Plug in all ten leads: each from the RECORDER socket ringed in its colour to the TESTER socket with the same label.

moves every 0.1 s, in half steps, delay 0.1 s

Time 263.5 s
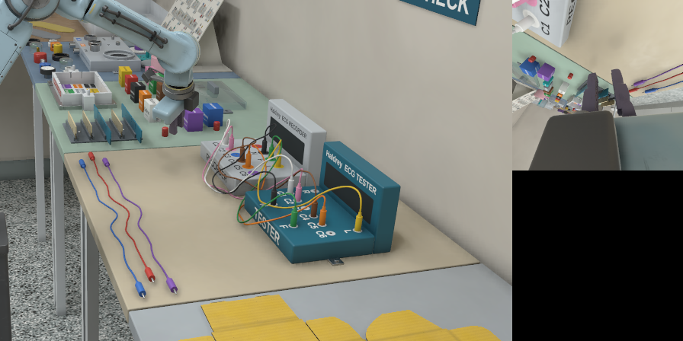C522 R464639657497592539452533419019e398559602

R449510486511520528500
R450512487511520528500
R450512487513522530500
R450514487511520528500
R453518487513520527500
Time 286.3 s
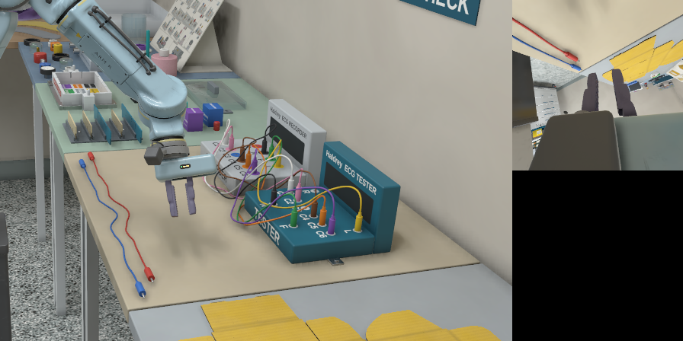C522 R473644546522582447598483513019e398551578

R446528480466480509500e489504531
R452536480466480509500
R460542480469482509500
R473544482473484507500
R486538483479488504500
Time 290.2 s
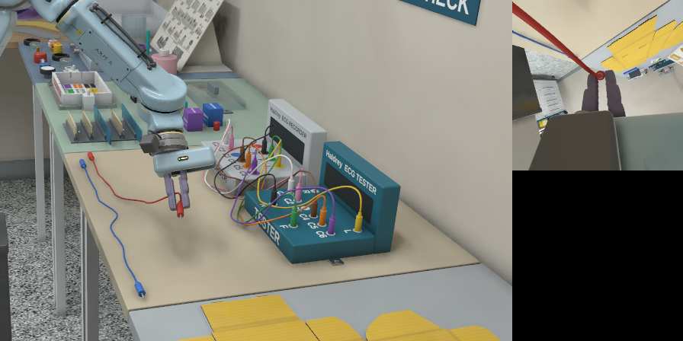C522 R479636549521580444597474500011e399552580

R557462565527522484500
R560466568528524486500
R562468568528524486500
R562472568527522484500
R560476568527522484500
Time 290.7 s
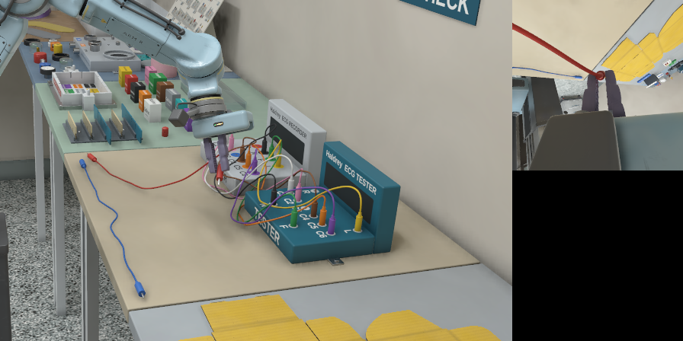C522 R496626567523589461589465472011e407556583

R561478569527522484500
R562480568527524484500
R564482569527524484500
R562486570528522486500
R562490570528522486500
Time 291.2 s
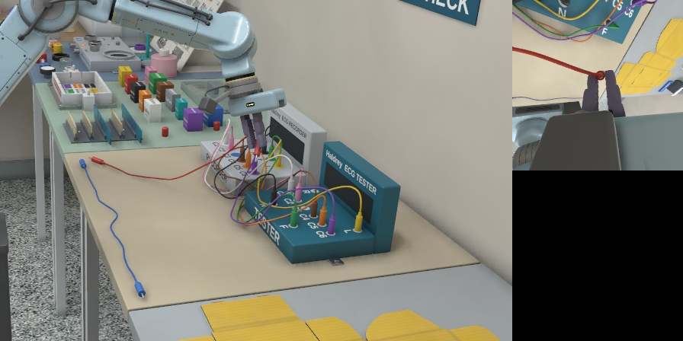C522 R512620586529593478575463444011e418565587

R562492568527522484500
R564494569528524483500
R562498570528524483500
R561502569527522484500
R560514568527522484500
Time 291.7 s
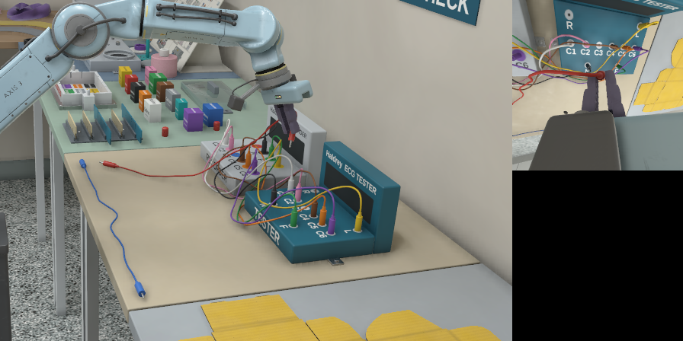C522 R528619603539592493557470424011e428575591

R557528562527524484500
R548548551528524483500
R537568537527522484500
R518576518527522484500
R506578506527522484500
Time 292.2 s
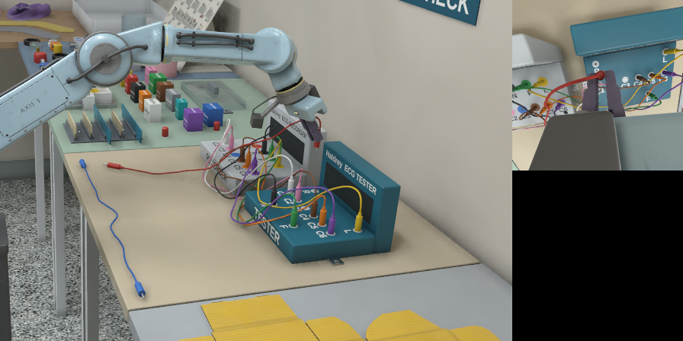C522 R542631618552585506533486407011e435587596

R497564497525520486500
R497552494518516490500
R497536497510510493500
R497522500
hold
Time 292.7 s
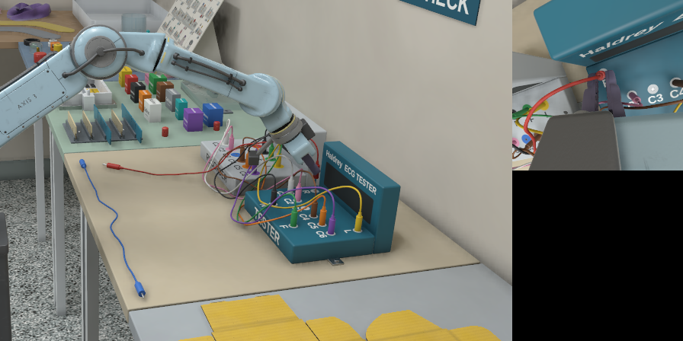C522 R542645618562578512519500402011e433584597

R500502500
hold
hold
hold
R503506500503500503500
R504512499504500504500
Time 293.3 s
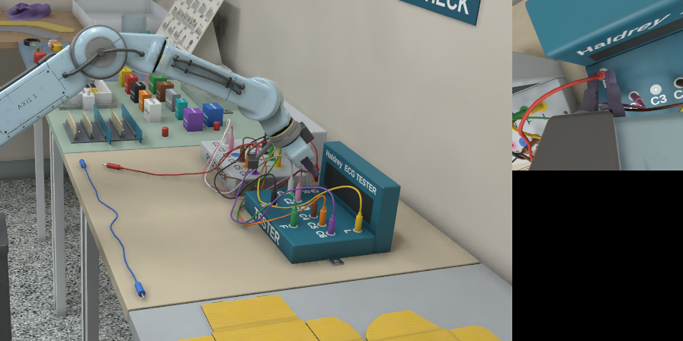C522 R542646618562578512519500402011e433585597

R504512499
R501510499501500501500
R500512500
R500518500
R500520500
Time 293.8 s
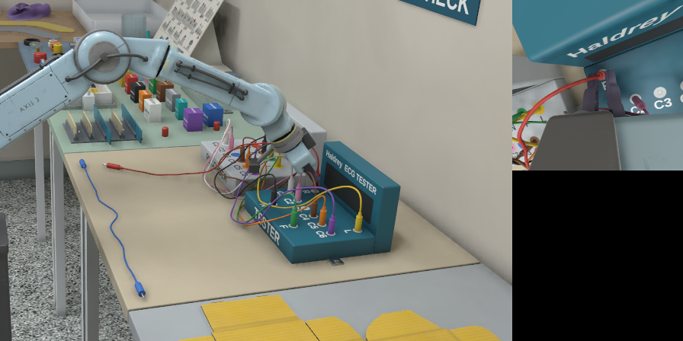C522 R543649618560579513519502402011e435586596

R500526500
R500528500
R500534500
R500534500
R500524500
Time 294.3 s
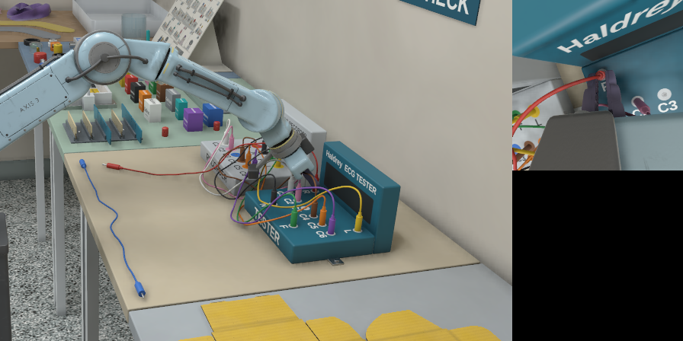C522 R543652618562577514519502402011e435587596

R500512500
R500500500
R500498500
hold
hold
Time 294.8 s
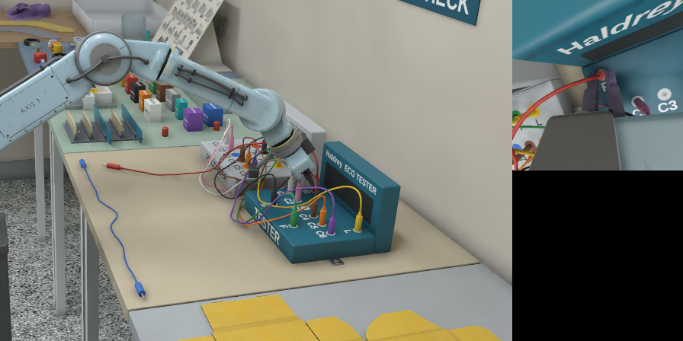C522 R543652618560579513519502402011e435587596

hold
R500498500500500500510
R500498500500500500508
hold
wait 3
R486484500500502506500
